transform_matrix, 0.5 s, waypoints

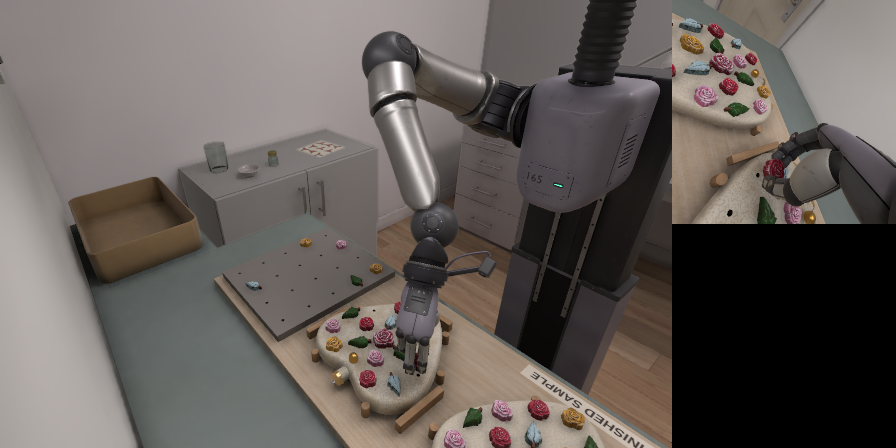R 484 42 90, 0 0 -100, 87 49 0, 19, tips 13 23 104, 20 53 105, 5 56 105, -9 35 47. Base. Camera 808 309 569, -49 -71 -51, -81 59 -5
matrix: -0.493 0.870 0.001 0.484 0.870 0.493 0.001 0.042 0.001 0.001 -1.000 0.090; gripper: 0.019; thumb: 0.013 0.023 0.104; index: 0.020 0.053 0.105; middle: 0.005 0.056 0.105; ring: -0.009 0.035 0.047
base: 0.000 0.000 0.000

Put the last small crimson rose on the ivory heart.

matrix: -0.492 0.871 0.000 0.483 0.871 0.492 0.002 0.043 0.001 0.001 -1.000 0.070; gripper: 0.004; thumb: 0.013 0.036 0.100; index: 0.019 0.048 0.103; middle: 0.005 0.049 0.103; ring: -0.009 0.035 0.048
